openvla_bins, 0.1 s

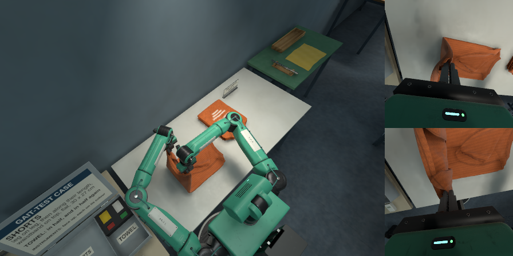R -28 253 1233, 5 56 82, 76 -55 34, 3. L -146 142 1316, 3 56 83, 76 -55 34, 3. Base. Camera 2240, -4 -56 -82

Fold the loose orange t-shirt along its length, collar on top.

124 132 126 128 128 128 3 124 131 126 128 128 128 1 128 122 128
